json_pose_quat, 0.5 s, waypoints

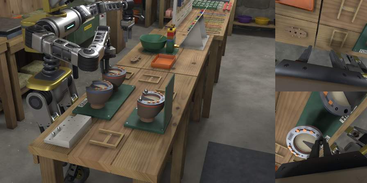R 296 -8 1003, 0 0 -100, -70 -71 0, 13. L 300 390 1063, 0 0 -100, -7 -100 0, 60. Base. Camera 864 -1457 1653, -23 87 -44, 96 27 2
{"right": {"position": [0.296, -0.008, 1.003], "rotation": [0.000, 0.925, -0.379, 0.000], "gripper": 0.013}, "left": {"position": [0.300, 0.390, 1.063], "rotation": [0.002, -0.999, 0.035, 0.000], "gripper": 0.060}, "base": [0.000, 0.000, 0.000]}

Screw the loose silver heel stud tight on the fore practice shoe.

{"right": {"rotation": [0.001, 0.849, -0.529, 0.000], "gripper": 0.000}}
